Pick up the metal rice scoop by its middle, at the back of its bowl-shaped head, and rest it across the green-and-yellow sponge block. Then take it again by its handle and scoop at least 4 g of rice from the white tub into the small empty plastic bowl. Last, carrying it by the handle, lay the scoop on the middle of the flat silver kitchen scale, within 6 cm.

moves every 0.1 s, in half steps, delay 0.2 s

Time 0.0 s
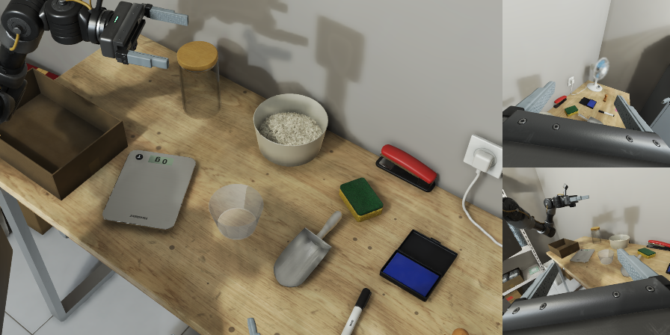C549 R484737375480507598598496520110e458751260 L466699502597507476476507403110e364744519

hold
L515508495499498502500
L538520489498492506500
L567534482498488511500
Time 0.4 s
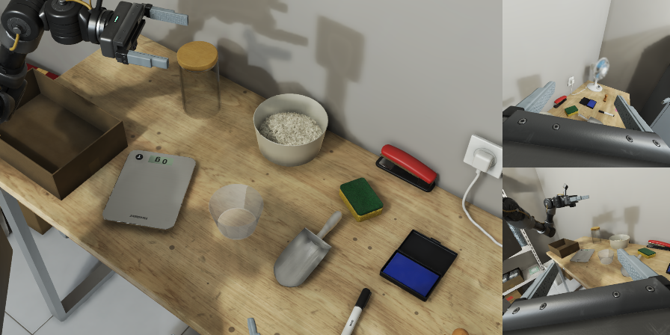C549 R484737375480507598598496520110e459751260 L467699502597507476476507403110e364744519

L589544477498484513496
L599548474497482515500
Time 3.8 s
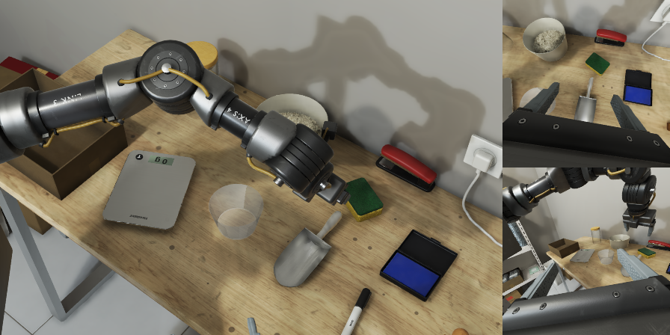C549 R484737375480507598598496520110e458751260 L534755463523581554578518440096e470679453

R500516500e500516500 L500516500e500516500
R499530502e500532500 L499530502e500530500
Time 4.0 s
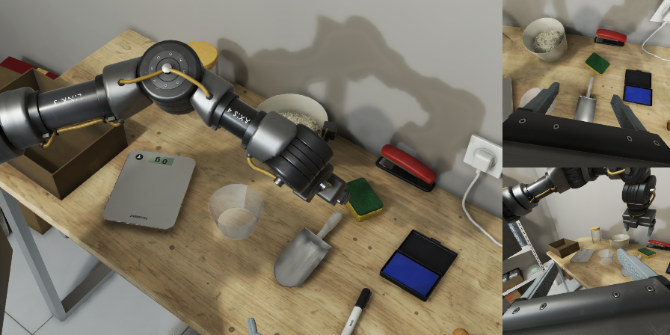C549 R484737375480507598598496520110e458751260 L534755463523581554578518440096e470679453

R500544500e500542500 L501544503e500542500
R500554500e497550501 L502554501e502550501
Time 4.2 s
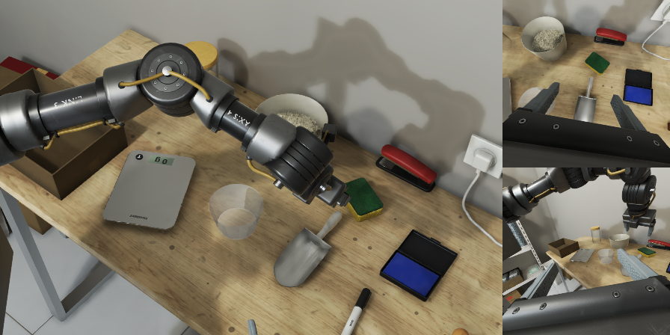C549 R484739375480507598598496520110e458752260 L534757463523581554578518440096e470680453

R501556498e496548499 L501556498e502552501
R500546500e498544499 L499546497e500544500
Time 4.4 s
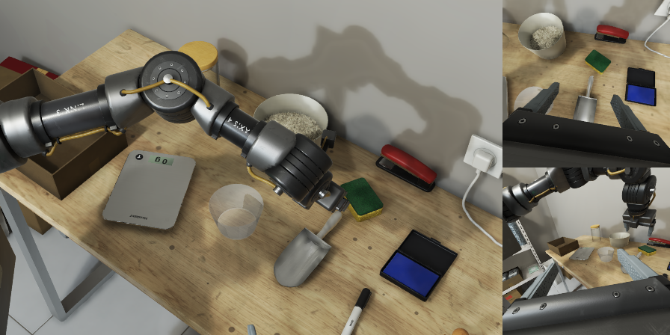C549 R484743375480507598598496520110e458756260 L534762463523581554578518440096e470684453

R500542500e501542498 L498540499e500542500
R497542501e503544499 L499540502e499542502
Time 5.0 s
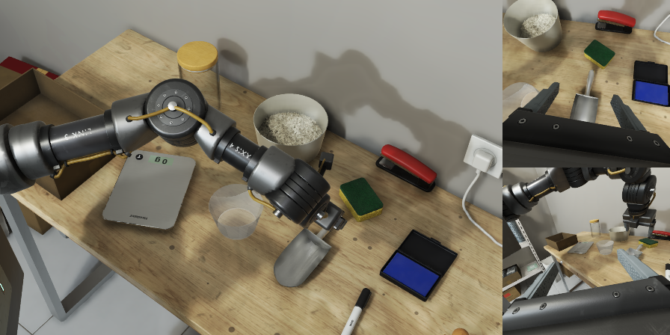C549 R484757375480507598598496520110e458770260 L534776463523581554578518440096e470698453

R500542500e500544500 L498542499e499542502
R500542500e500544500 L500542500e500544500
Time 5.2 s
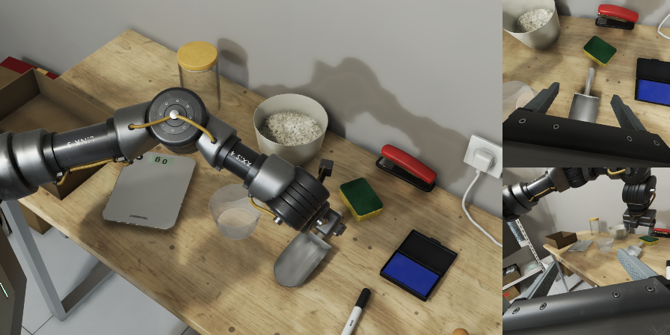C549 R484763375480507598598496520110e458776260 L534782463523581554578518440096e470705453

R499542502e500544500 L500542500e500544500
R500540500e502542501 L500540500e499542502
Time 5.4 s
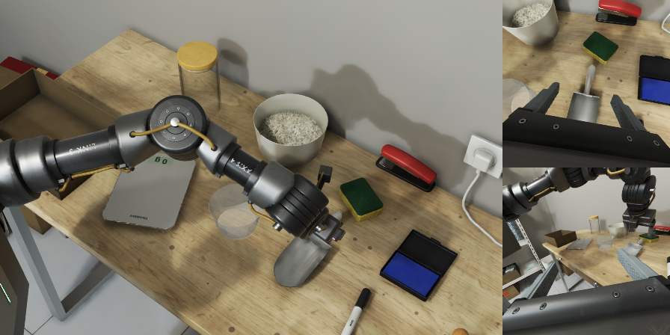C549 R484766375480507598598496520110e458778260 L534785463523581554578518440096e470707453

R500530500e504538501 L500530500e497534501
R498516499e504524501 L500516500
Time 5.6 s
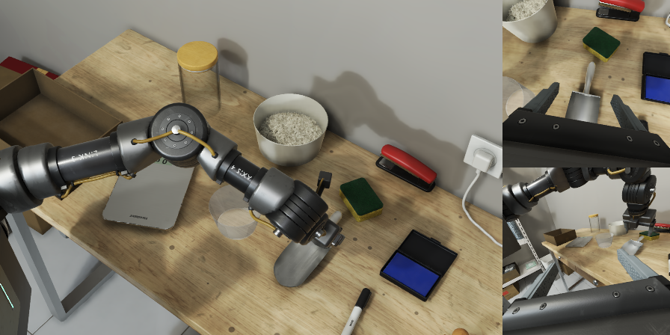C549 R484771375480507598598496520110e458785260 L534790463523581554578518440096e470714453

hold
hold
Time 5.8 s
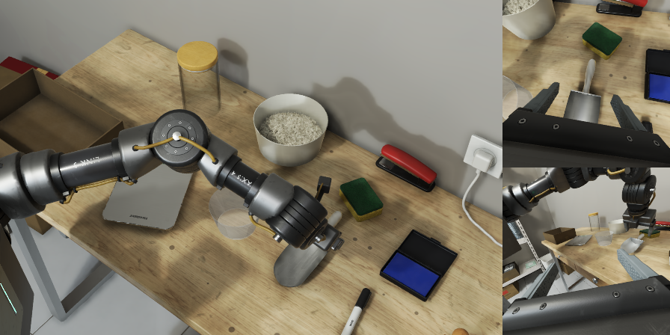C549 R484773375480507598598496520110e458787260 L534792463523581554578518440096e470715453

hold
hold
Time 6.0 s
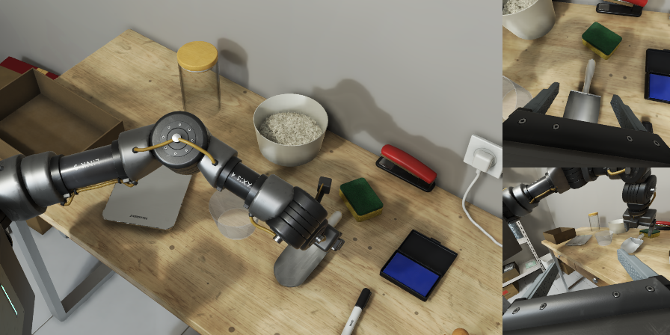C549 R484773375480507598598496520110e459788260 L534792463523581554578518440096e470716453

L491518499e498498503
L482534498e496500509
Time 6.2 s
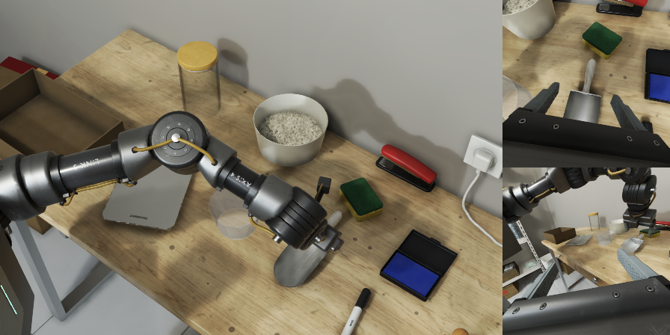C549 R484773375480507598598496520110e458788260 L534792463523581554578518440096e470716453

L483546501500502500500e502512508
L493548503
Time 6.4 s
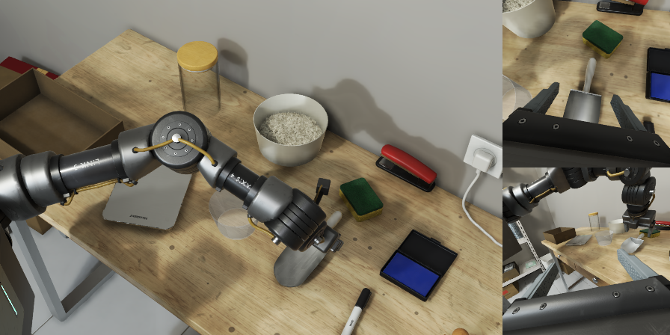C549 R484774375480507598598496520110e458788260 L533795462523581554578518440096e470716454

L499548504
L502542504
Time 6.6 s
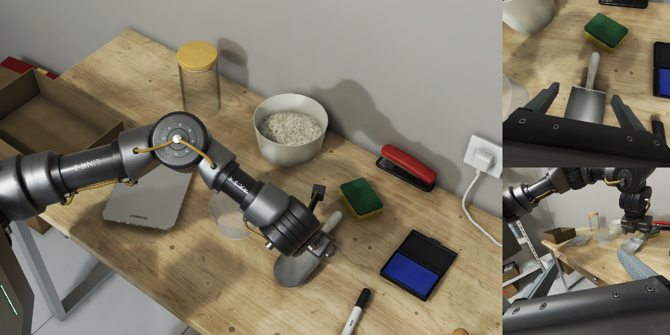C549 R484773375480507598598496520110e458788260 L532798463524581554578518440096e470717454

L502526501
hold
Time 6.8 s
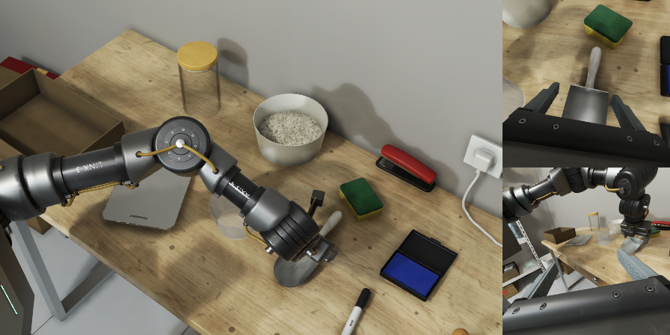C549 R484773375480507598598496520110e458788260 L532803463524581554578518440096e470720454

hold
hold
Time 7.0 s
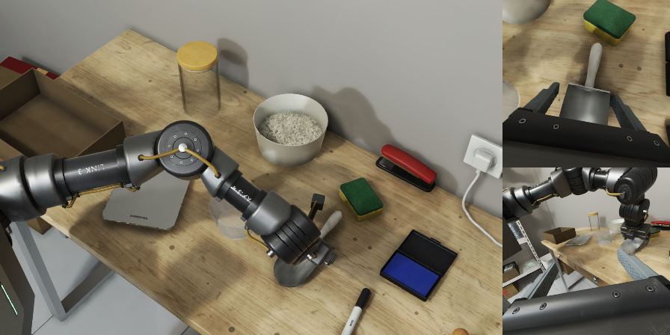C549 R484774375480507598598496520110e458788260 L532805463524581554578518440096e471722454

hold
L500500500500500500460
L500500500500500500460
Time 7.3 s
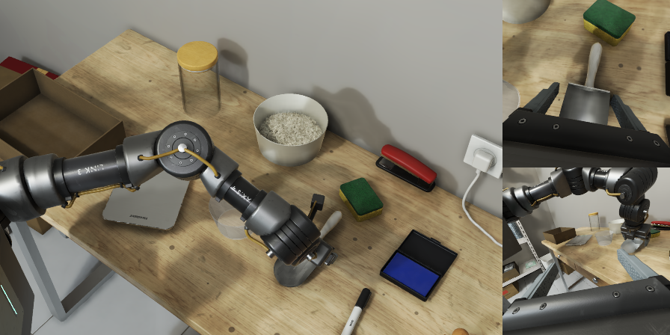C549 R484773375480507598598496520110e458788260 L532805463524581554578518440096e471722454

L500500500500500500460
L500500500500500500460
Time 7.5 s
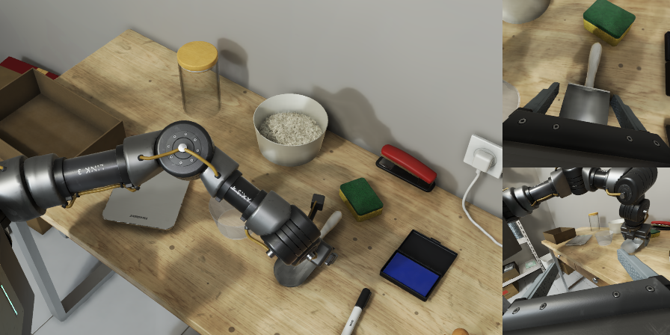C549 R484773375480507598598496520110e458788260 L532805463524581554578518440085e471722454

L500500500500500500490
L500500500500500500490
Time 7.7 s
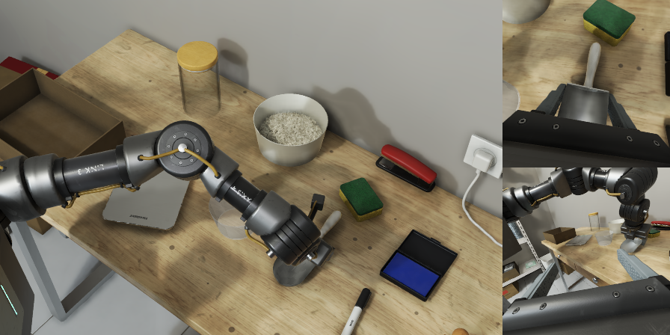C549 R484773375480507598598496520110e458788260 L532805463524581554578518440073e471722454

L500484500500500500490
L500454500
L504428508498504499500e487442508
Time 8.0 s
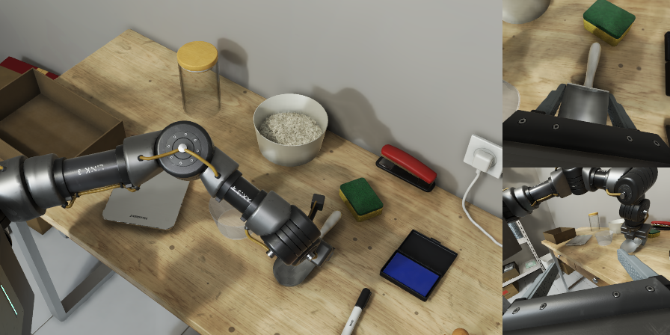C549 R484773375480507598598496520110e458788260 L532805463524581554578518440073e471722454

L516418520500512500500
L531434537500524500500
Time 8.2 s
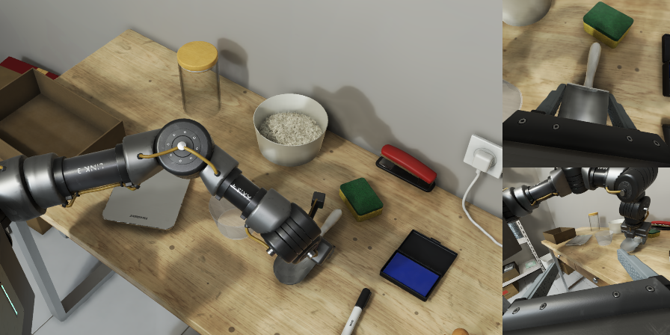C549 R484774375480507598598496520110e458788260 L532800463524581554578517439073e470717455

L545466549500534500500
L550492555500540500500
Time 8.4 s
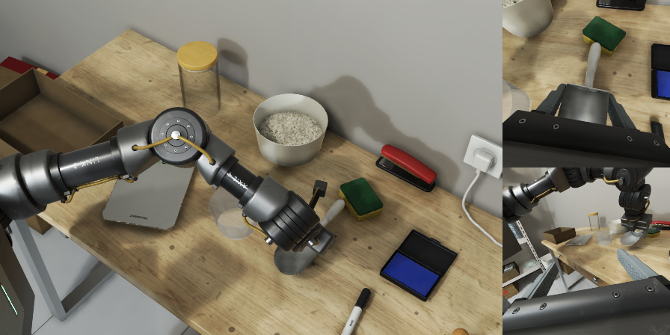C549 R484773375480507598598496520110e458788260 L534792465527581553574517435073e468711457

L550500555500542500500e481516572
L546498547499542497500e481524576
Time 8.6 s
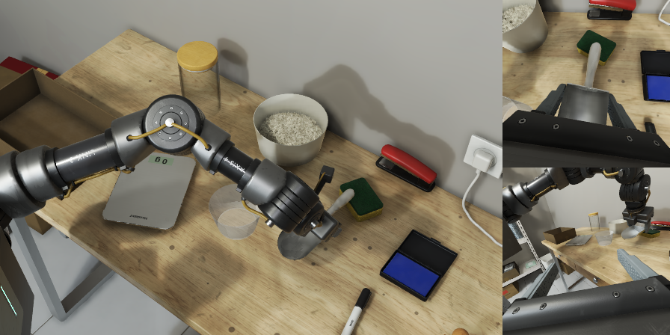C549 R484773375480507598598496520110e458788260 L539790470533581549566518427073e466710463

L539498543499542497500e480526573
L535498535501542498500e475516563
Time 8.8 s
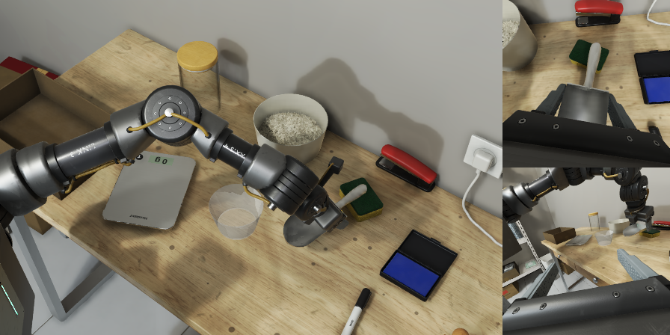C549 R484774375480507598598496520110e458788260 L543790474538581545557518420073e465711466

L529500529500542500500e476510554
R500500500 L526500522500542500500e476506547
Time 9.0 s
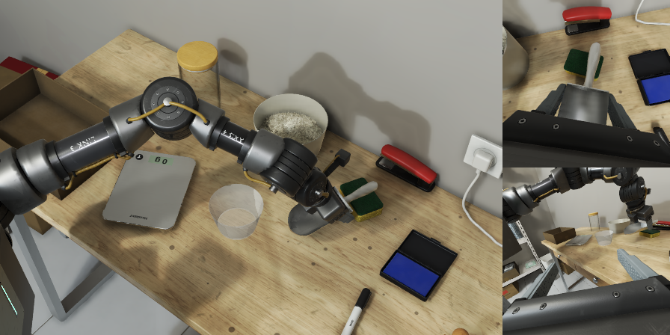C549 R484774375480507598598496520110e458788260 L547790478544581539546517413073e463714473

L523498520500542500500e476512547
L521498519498542499500e477516545
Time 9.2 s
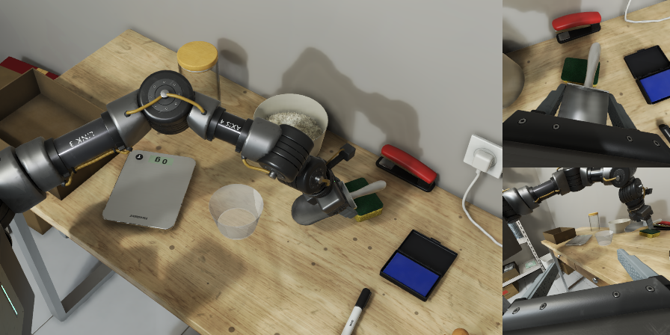C549 R484773375480507598598496520110e458788260 L550790481549581533533518407073e461715479

L519500518498542499500
L521498519498542499500
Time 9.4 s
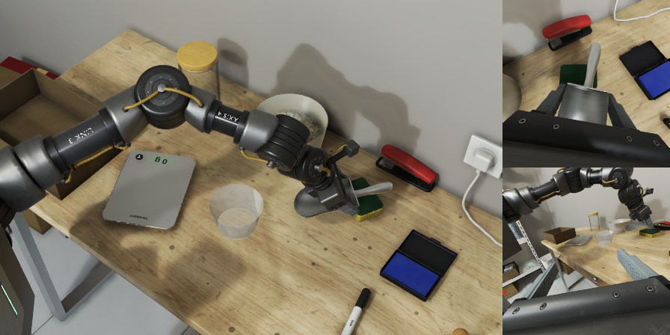C549 R484774375480507598598496520110e458788260 L553790484554581523516518403073e458717485

L519498518500542500500
L519498518501542498500
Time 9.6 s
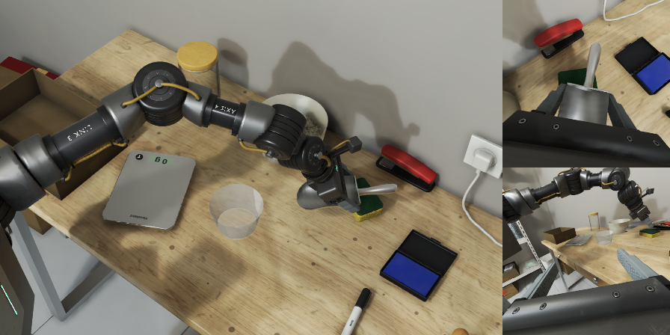C549 R484774375480507598598496520110e458788260 L554790485556581517505517402073e457717487

L518500519501542498500
L517500518500542500500
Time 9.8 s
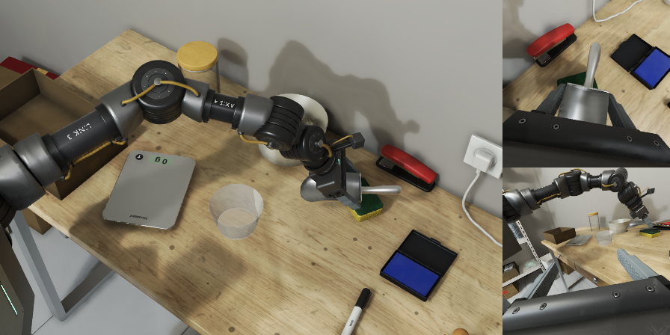C549 R484774375480507598598496520110e458788260 L557790487558581506487517402073e456719489

L518498517500540500500
L517506514500536500500
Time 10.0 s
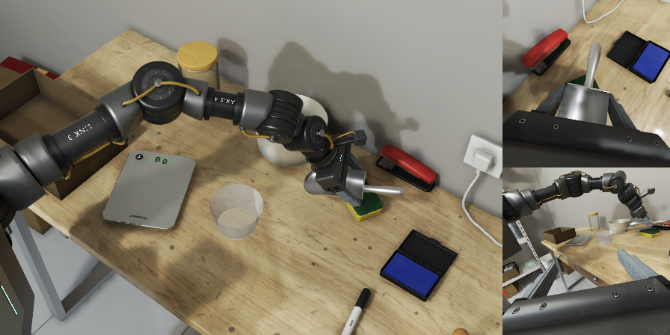C549 R484774375480507598598496520110e458788260 L558790489559581500477517404073e456720489

L512522510500528500500
L507536507500518500500
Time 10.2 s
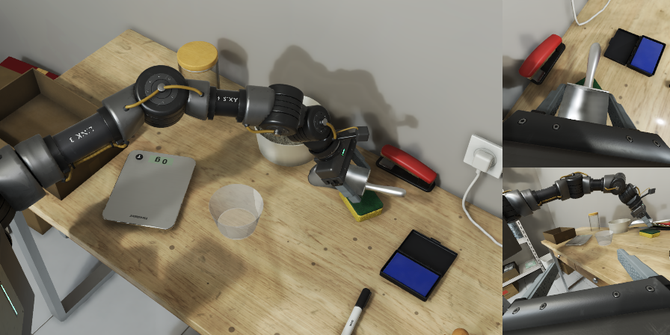C549 R484774375480507598598496520110e458788260 L560790491558581490460517410073e458723487

L501540506
L501530503
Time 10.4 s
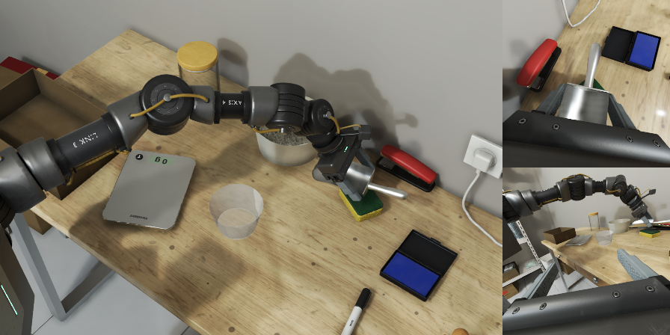C549 R484774375480507598598496520110e458788260 L561791492557581485454517413073e459725486

L500512500501500498500
hold
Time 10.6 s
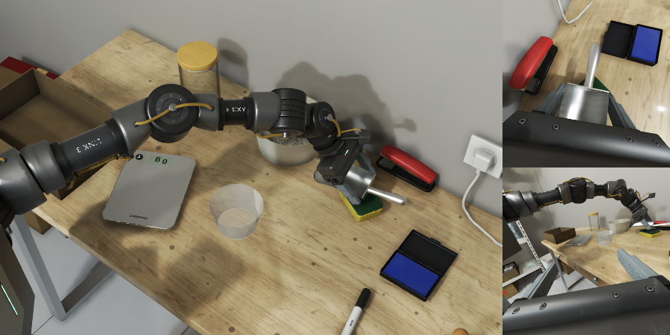C549 R484774375480507598598496520110e458788260 L562796492556581483451517415073e460729484

hold
hold
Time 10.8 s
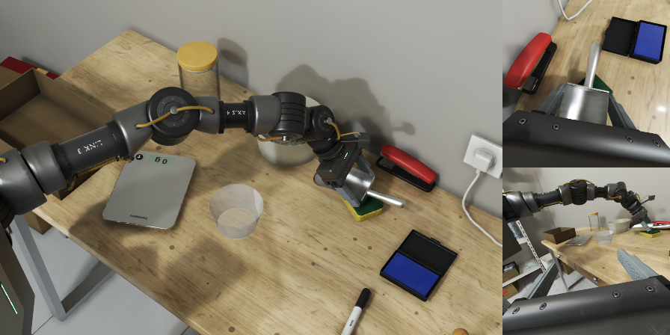C549 R484774375480507598598496520110e458788260 L562797493557581484451517415073e460730485

L500502500500500500525
hold
L498500499
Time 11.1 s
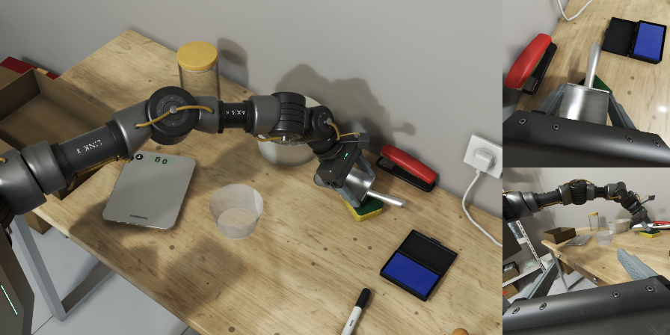C549 R484774375480507598598496520110e458788260 L562797492557581484451518415073e460730485

hold
hold
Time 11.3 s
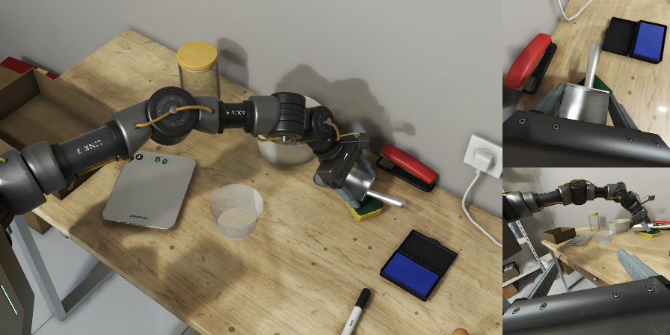C549 R484773375480507598598496520110e458788260 L562798492557581484451518415091e460730485

hold
L500494500
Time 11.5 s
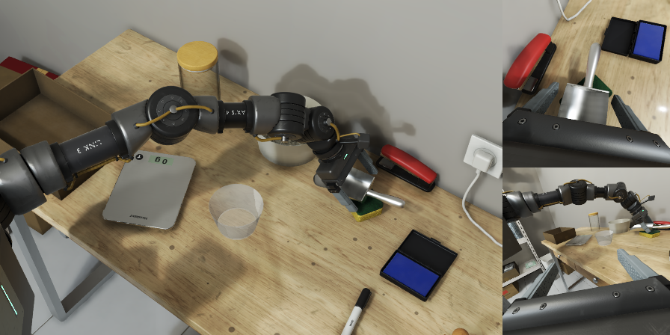C549 R484774375480507598598496520110e458788260 L562798492557581484451518415098e460730485

L500468500
L505442496503500499492
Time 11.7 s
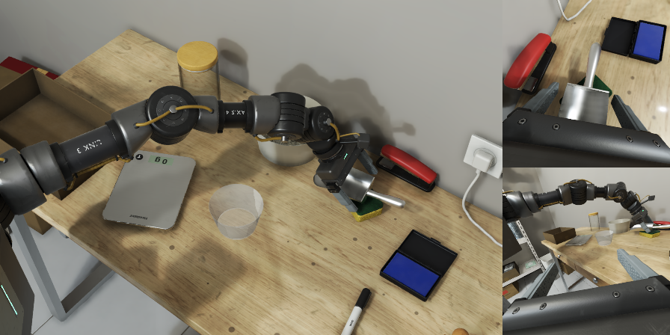C549 R484774375480507598598496520110e458788260 L562798492557581484451518415098e460730485

L521442483513500494500
L539462466525500488482
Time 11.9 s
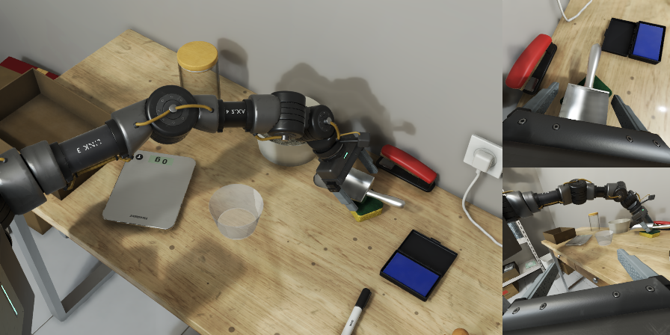C549 R484774375480507598598496520110e458788260 L562796492557581484451518415098e460729485

L551484455534500484500e520498463
L557496454535498483488
